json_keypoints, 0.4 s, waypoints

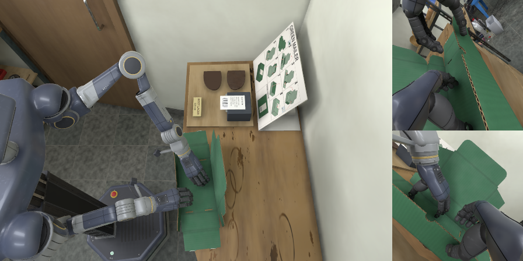R 449 -65 931, 44 9 -90, 88 18 45, 51, tips 15 13 125, 21 79 125, 4 79 125, -13 80 122, -28 82 109. L 522 43 877, 34 3 -94, -16 99 -3, 86, tips 14 5 124, 20 -96 126, 4 -96 125, -12 -97 122, -28 -97 106. Base. Camera 564 -339 2022, -2 46 -89, 99 -11 -8
{"right": {"points": [397.0, -75.6, 1038.2, 418.3, -71.3, 915.0, 480.6, -58.5, 946.6], "thumb": [15.0, 13.1, 124.5], "index": [21.0, 78.8, 125.0], "middle": [4.2, 79.4, 125.2], "ring": [-12.9, 79.8, 121.8], "little": [-28.0, 81.7, 109.4]}, "left": {"points": [480.6, 40.0, 989.6, 513.3, 95.6, 875.4, 530.5, -9.0, 878.6], "thumb": [13.9, 4.7, 123.7], "index": [20.3, -96.2, 125.6], "middle": [3.9, -96.4, 125.1], "ring": [-12.2, -96.8, 121.7], "little": [-28.0, -97.3, 105.9]}, "base": [0.0, 0.0, 0.000]}

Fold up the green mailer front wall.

{"right": {"points": [398.3, -80.1, 1037.2, 417.7, -76.4, 913.6, 480.4, -63.7, 944.2], "thumb": [15.1, 13.1, 124.1], "index": [21.0, 80.4, 125.0], "middle": [4.2, 80.4, 125.1], "ring": [-12.9, 80.9, 121.8], "little": [-27.5, 83.3, 109.4]}, "left": {"points": [480.3, 41.1, 985.6, 513.3, 94.7, 871.2, 529.7, -7.1, 874.7], "thumb": [14.9, 1.4, 124.2], "index": [20.9, -95.8, 125.7], "middle": [4.0, -95.9, 125.1], "ring": [-12.2, -96.6, 121.7], "little": [-27.5, -97.4, 105.8]}, "base": [-0.1, 0.0, 0.000]}
